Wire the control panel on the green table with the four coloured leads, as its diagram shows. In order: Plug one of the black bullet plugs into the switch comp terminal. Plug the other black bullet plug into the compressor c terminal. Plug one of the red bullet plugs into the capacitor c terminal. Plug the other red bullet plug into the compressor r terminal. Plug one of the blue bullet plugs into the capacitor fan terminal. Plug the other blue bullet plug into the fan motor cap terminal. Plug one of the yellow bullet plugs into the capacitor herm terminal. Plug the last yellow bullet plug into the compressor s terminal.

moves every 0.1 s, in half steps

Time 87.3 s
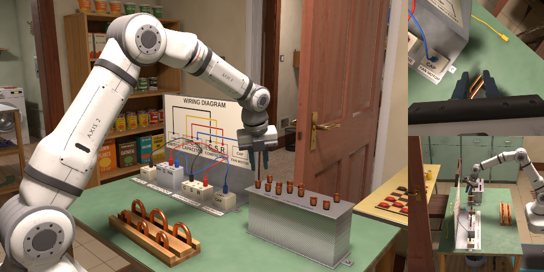C513 R543584501512595527599487499026e470493430

R545524538493460495500
R546532540494460492500
R549540540493462491500
R555546541493462491500
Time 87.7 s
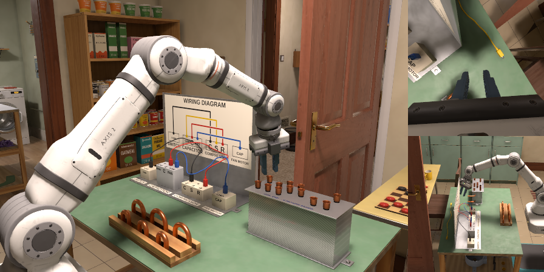C513 R553590509509596526595484527026e480504438

R559548540491462489500
R562546537490462487500
R558540536489464486500
R556536532489464486500
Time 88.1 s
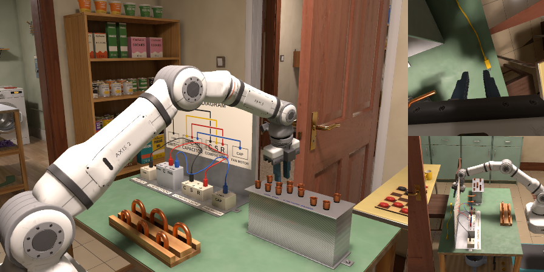C513 R565599517510597521583480552026e489519446

R547532524489468486500
R535526516492472486500
R520518510494478489500
R511512507497484492500
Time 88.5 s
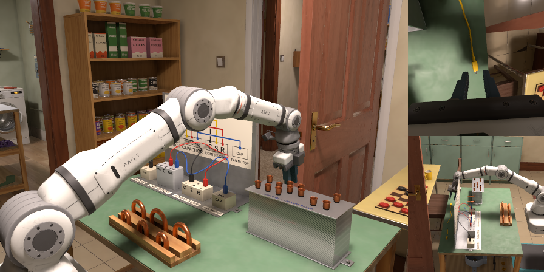C513 R572605521515597518568477569026e494530451

R505510503498492494500
hold
hold
hold
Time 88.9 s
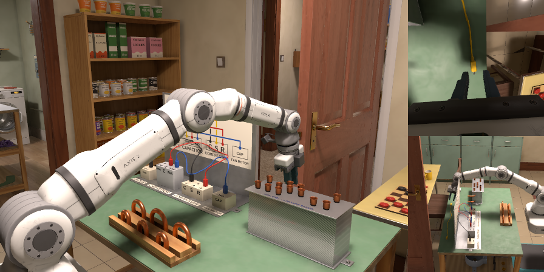C513 R573606521517597518565476572026e494531452

hold
R498506501
R500514503
R501530504
R502538506
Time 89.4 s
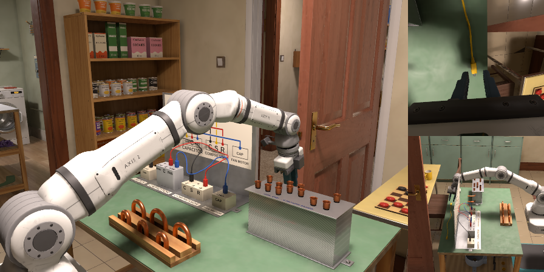C513 R573609522516597518565476572026e494532452

R502540503
R501534502
R500526500
R500516500
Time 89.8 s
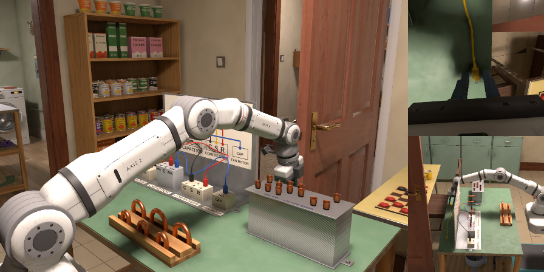C513 R573616522516597518565476572026e495536453

hold
hold
hold
R500500500500500500474
hold
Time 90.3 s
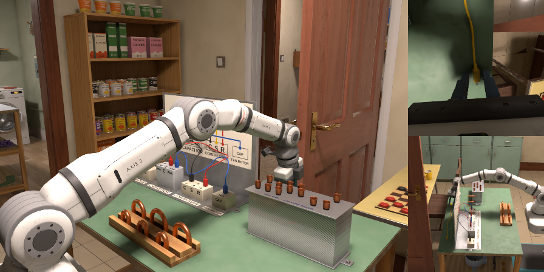C513 R573617522516597518565476572026e496536453

hold
hold
hold
hold
R499494498
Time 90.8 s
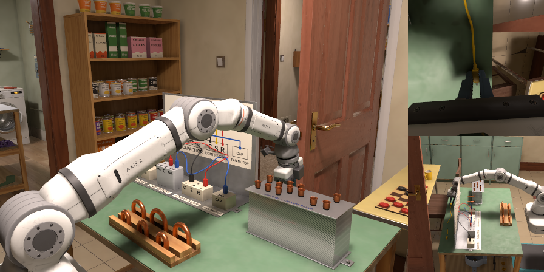C513 R573617522517597518565476572011e496536453

R499478498
R492450493501506502500
R482422486500512503500
R469404476501520504500
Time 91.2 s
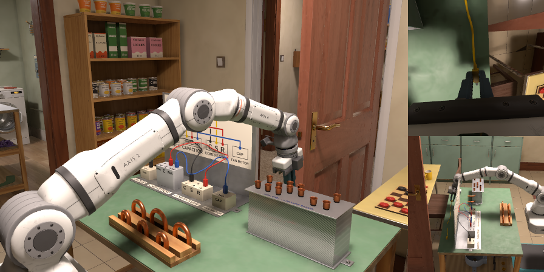C513 R571606521516597517569477568011e494530452

R459396471501524504500
R457394468501528504500
R456392466500528503500
R456394463500528503500
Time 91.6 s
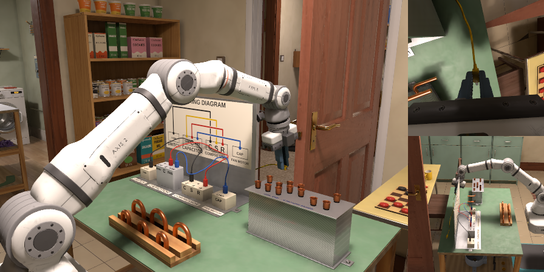C513 R562585514517597514581478554011e485514446

R454394465501528504500
R452396464501528504500
R448398467498528504500
R444400465498528504500
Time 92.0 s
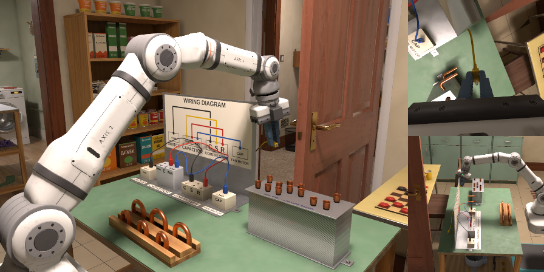C513 R553564507518598511591480536011e475501439

R443402463500530503500
R439406458500530503500
R434408455497530502500
R431416450495532504500
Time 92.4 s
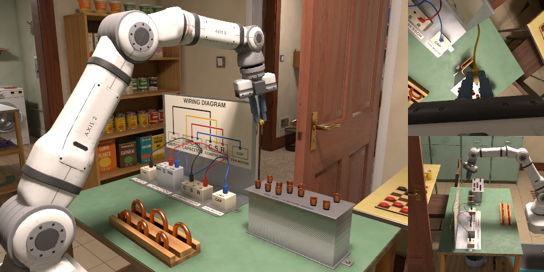C513 R540545498518598507597481517011e464491431

R429426442495534504500
R421440432495534504500
R415454424494534502500
R413466421492534503500
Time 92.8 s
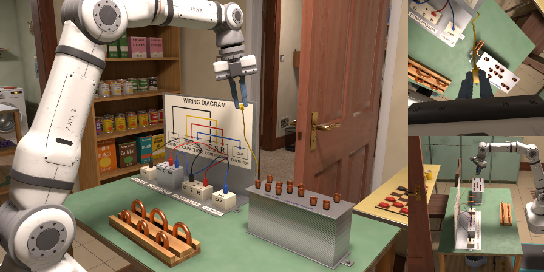C513 R524534484518598499598482494011e451482420

R414476420491534505500
R413480418492534506500
R410480418492534506500
R409480416494536505500
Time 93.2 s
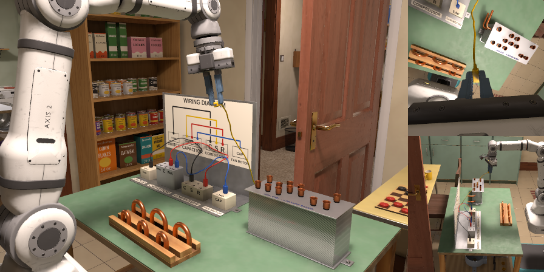C513 R507530468513599490595484471011e437477407

R412484414492536506500
R415488414493536508500
R413490415493536508500
R410494424495538507500
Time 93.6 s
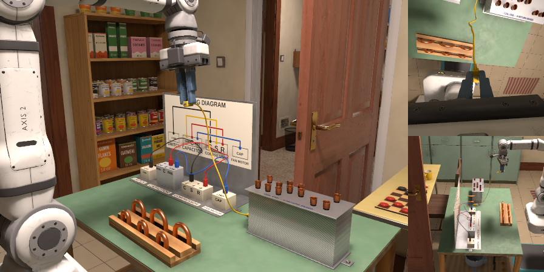C513 R490527450506598484585486449011e425475394

R405498440496540508500
R425500462498532507500
R459500484497518505500
hold
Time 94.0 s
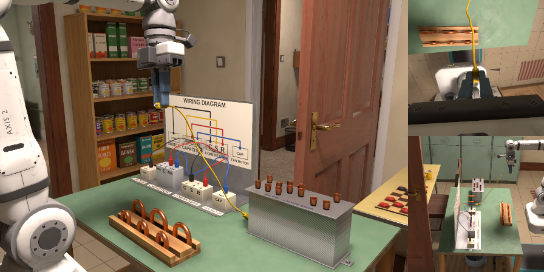C513 R477527443500598481574487434011e416476385

R501502502
hold
R500500500
R474504515501510502500
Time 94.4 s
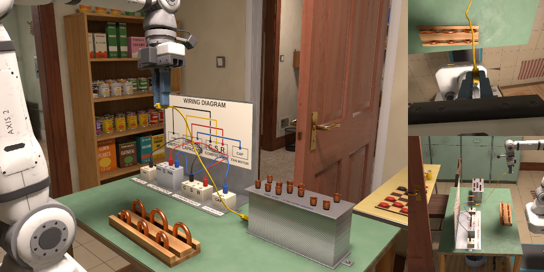C513 R477527444499598481574488434011e417475385

R436508535502524503500
R416514561502532503500
R418516580502532503500
R427518595502528503500
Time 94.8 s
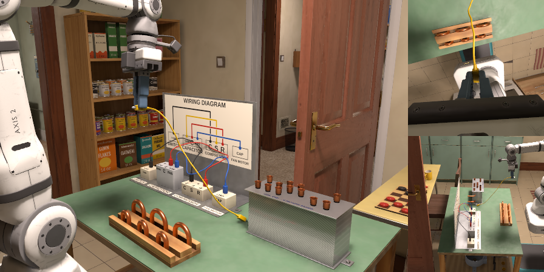C513 R462530456494598482559489420011e419475385

R432520601502526503500
R431520600504526502500
R431522600504528502500
R435526602506530501500
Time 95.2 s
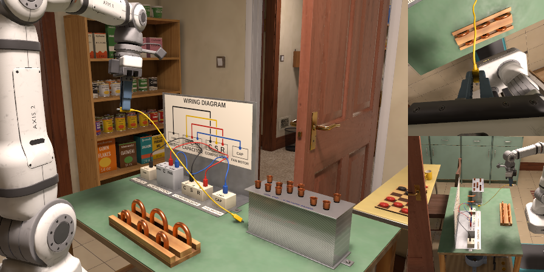C513 R448534475491598485544490411011e425475394

R442534604506532501500
R454542607504532499500
R464546607504532499500
R471550609506532498500
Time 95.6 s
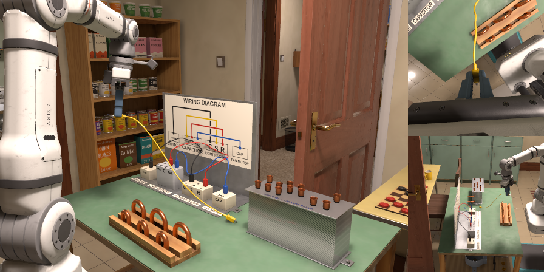C513 R439543496489599489523492403011e428476409

R476552608505534496500
R476554608505534496500
R476558608505534496500
R477568600505534496500
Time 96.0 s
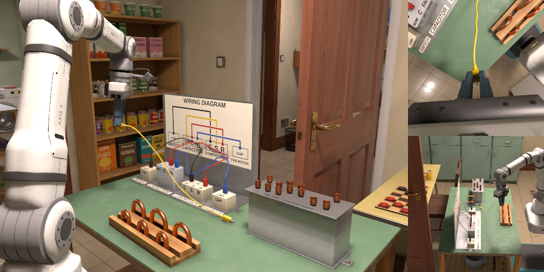C513 R433554517490599494500494400011e429481427

R479578590503534495500
R480590579503534495500
R483598569503532495500
R484606558503532495500
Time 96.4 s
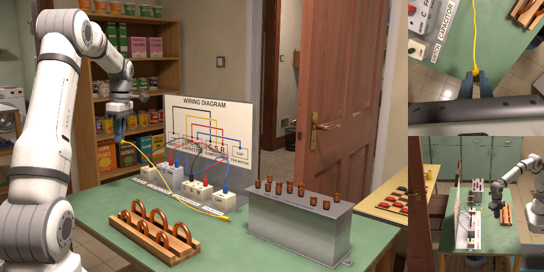C513 R429572532493600497477496403011e428488443

R485608550503530495500
R486610544502530493500
R485612540501528494500
R486614537502528496500
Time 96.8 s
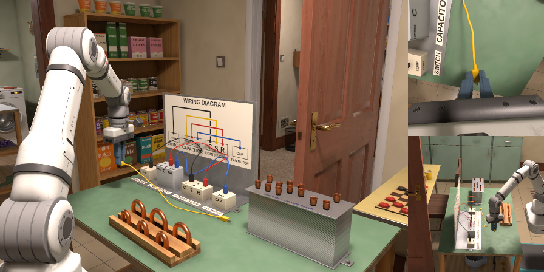C513 R426594541497600499457498410011e427496455

R489612534502528496500
R489598529502528496500
R489584524500524497500
R494560515500520497500
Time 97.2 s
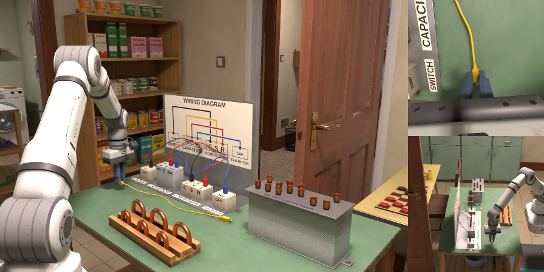C513 R424613546499600500442499419011e425505466

R498538507500516497500
R500518503
hold
hold
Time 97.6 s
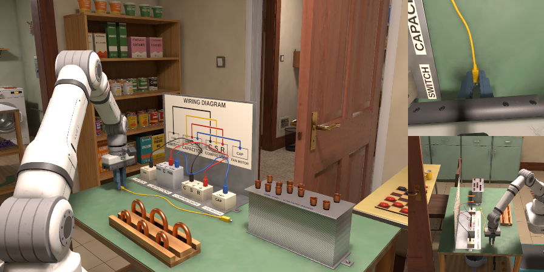C513 R424617547500600500437500422011e425508469

R500500500500500500515
hold
hold
hold
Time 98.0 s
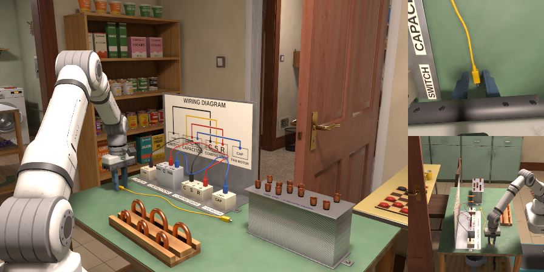C513 R424617547500600500437500422026e425508469

R500498500
R500490500501500502500
R500476500502500503500
R501466502507500509500
R504464505514498517500
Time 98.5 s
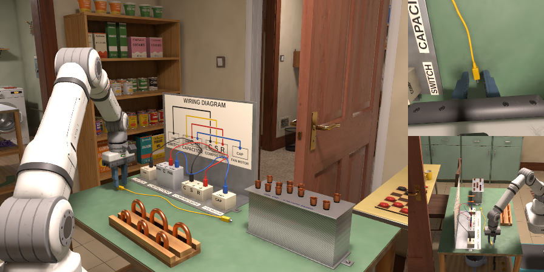C513 R424613547498600502437500422026e425506467

R505474506520496525500
R504486505522496528500
R502494503523496530500
R502496503525498531500
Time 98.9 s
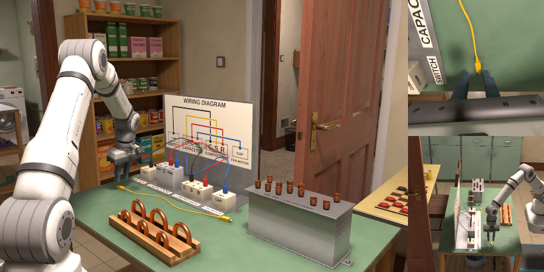C513 R424610548479596516439500420026e431502462

R501496502525500531500
R500498500525502531500
R496498498525502531500
R496498495523502530500
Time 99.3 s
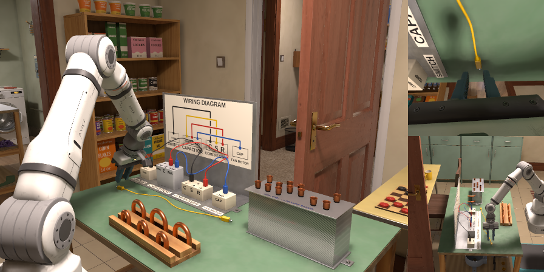C513 R424609548459585532439500421026e437500459

R496498495521502527500
R498500497517502522500
R498500497515502516500
R499500498510502510500
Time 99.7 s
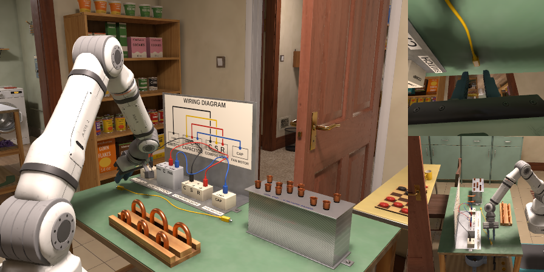C513 R424609548447573543438500422026e440500459

R498498497505502506500
hold
hold
hold
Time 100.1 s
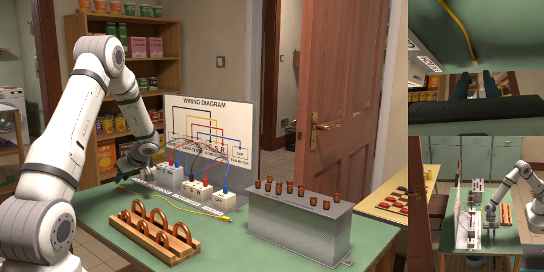C513 R423609547445571545437500422026e441500459

R498502501500496500500
R498508501500492500500
R497518502500488500500
R496526501500486500500
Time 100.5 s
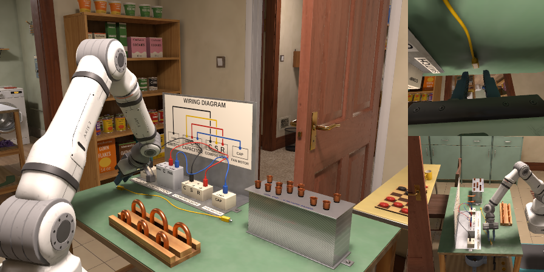C513 R423611548443571541442500419026e442502460

R496528501500488500500
R500526500
R500518500
R499512498
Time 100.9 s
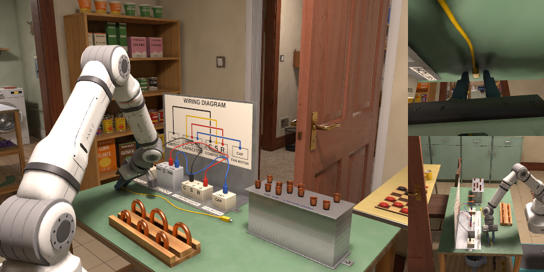C513 R423616548441571539445500417026e443506464

R499506498
hold
hold
R500500500500500500474
hold
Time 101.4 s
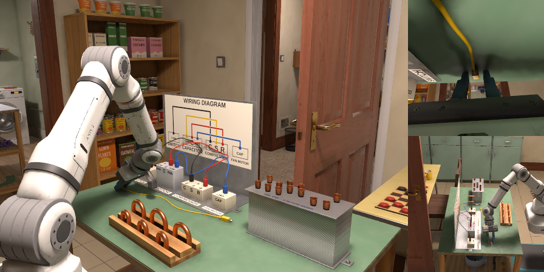C513 R423617548441571539445500417023e443506464

hold
hold
hold
hold
R500496500
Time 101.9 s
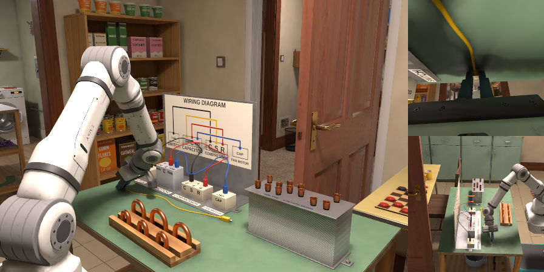C513 R423617548441571539445500417011e443506464

R500484500
R499468498499496498500
R496448495495488491500
R494436492492478486500
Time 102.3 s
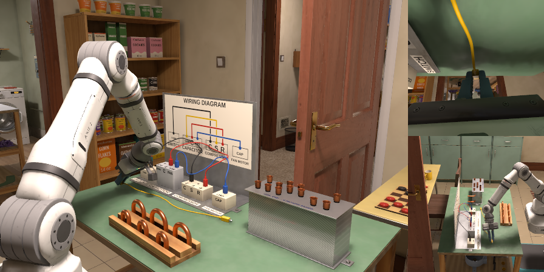C513 R422609547442574535449501414011e442503462

R493432491490472480500
R493438488488470479500
R493440488489470476500
R493438488490470475500
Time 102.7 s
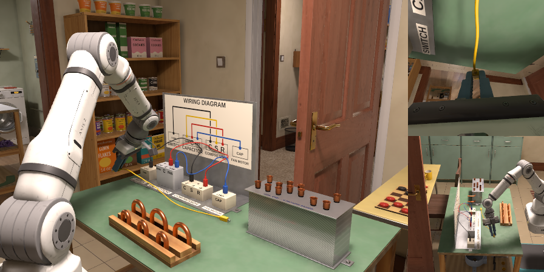C513 R421597545449584517468500405011e438498457

R491434489491470472500
R493430491492472471500
R491428492494472469500
R491430492497472470500
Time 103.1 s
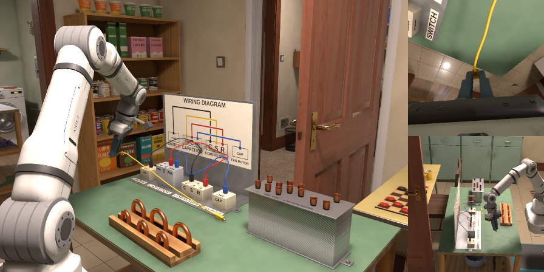C513 R420583543465594504488500401011e432495454

R493434495497474470500
R498440497498476468500
R503450500500476467500
R510464503501476466500
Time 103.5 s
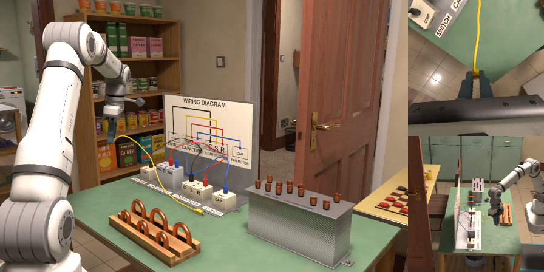C513 R419571542486599500505501400011e427493452

R519480505501476466500
R527494509504476466500
R537506512504478466500
R544514514507478467500
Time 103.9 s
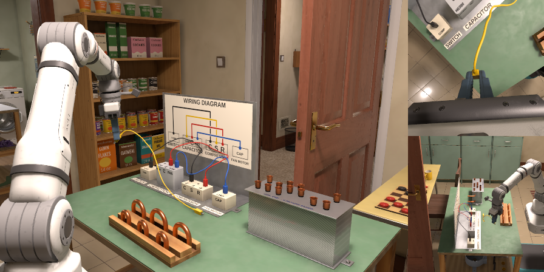C513 R426571544510600502521500402011e423493452

R550524519507478467500
R556528522510478467500
R554530526513478467500
R553530529513476467500
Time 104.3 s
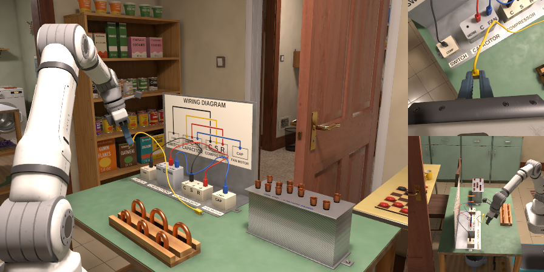C513 R436576549530594512536500407011e423494453

R550526532514476469500
R550524535514474469500
R553522535515474470500
R558520536516474472500
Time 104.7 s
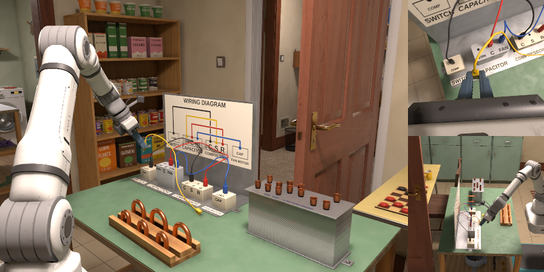C513 R447581556546584528552500415011e423495454

R568520535517474476500
R573520532516474478500
R564520523514474482500
R548520516512476486500
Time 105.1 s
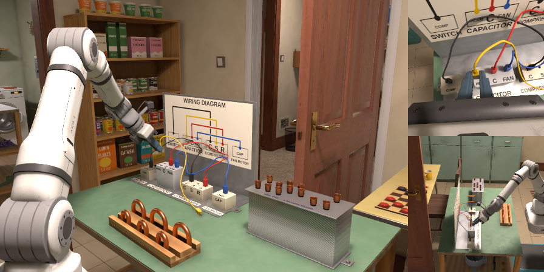C513 R460586562550574545567500426011e427496455

R528516506509482493500
R514514502505488496500
hold
hold
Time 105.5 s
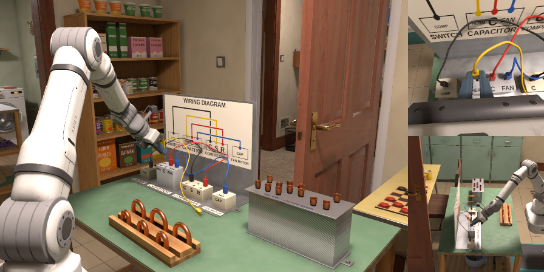C513 R463588563549571551572500431011e429496455

hold
R500512500
R500524500
R500528500
R500522500502500499500
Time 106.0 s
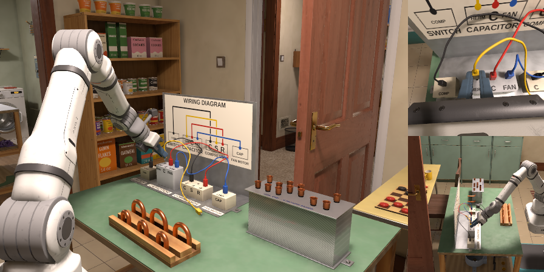C513 R463592563549571551572500431011e429497457

R502518499
R502516499
R503518500
R501520502
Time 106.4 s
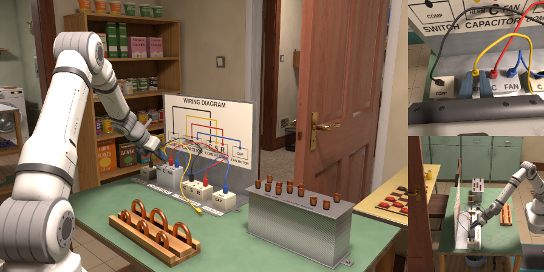C513 R463595563549570551572500431011e430498458

R501528502
R502534503
R502534503
R502524503
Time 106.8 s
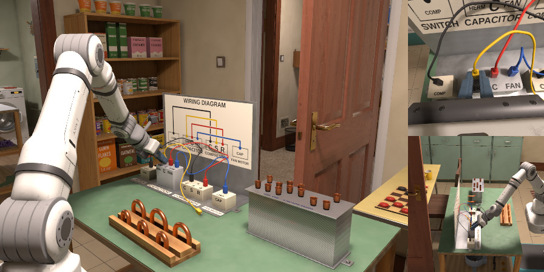C513 R463596563550569552572500431011e430499460

R501514502
R500504500
R500498500
R500496500
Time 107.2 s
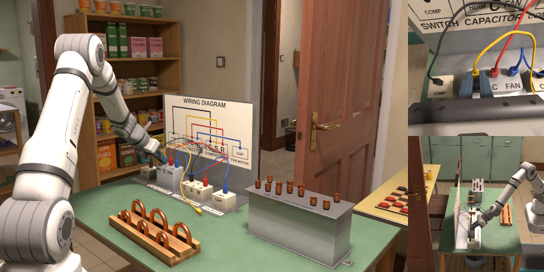C513 R463596563550570551572500431011e430499459

R500494500
hold
hold
R499494498500500500521
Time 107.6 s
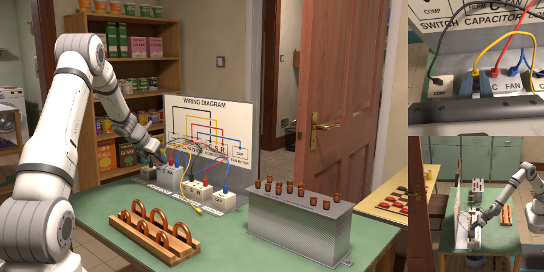C513 R463596563549571551572500431011e430499459

hold
R499496498
hold
hold
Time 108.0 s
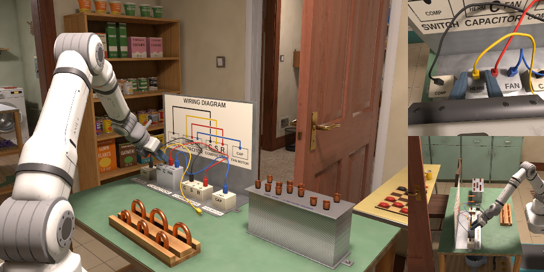C513 R463596563549571551572500431032e430499459

hold
R499500498
R491492489
R480482478
R464470460497498505500
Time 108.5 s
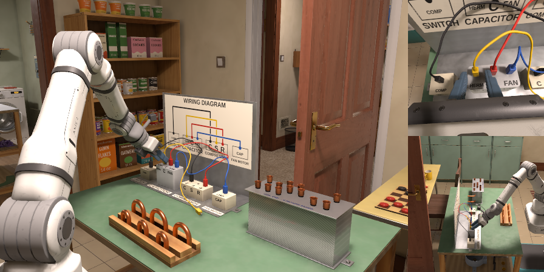C513 R461594561549571551572500431032e429497457

R454466447492494509500
R458478446482488516500
R471496449475484520500
R483512455472482522500
